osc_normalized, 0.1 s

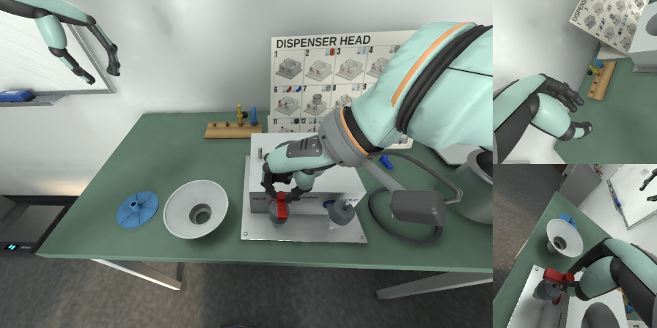R 410 -4 150, -4 2 -100, 22 98 2, 4, tips 14 28 104, 14 51 105, 5 38 52. L 528 312 286, 0 0 -100, -91 42 0, 26, tips 12 -20 104, 21 -58 106, 5 -59 106. Base. Camera 257 16 392, 65 14 -75, 15 -99 -5

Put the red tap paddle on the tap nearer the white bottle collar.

[0.000, 0.000, -0.014, 0.012, 0.010, 0.001, 1.00, 0.000, 0.000, 0.000, 0.000, 0.000, 0.000, 0.000, 0.000, 0.000, 0.000, 0.000, 0.000, 0.000, 0.000, 0.000, 0.35, 0.000, 0.000, 0.000, 0.000, 0.000, 0.000, 0.000, 0.000, 0.000, 0.000, 0.000, 0.000]
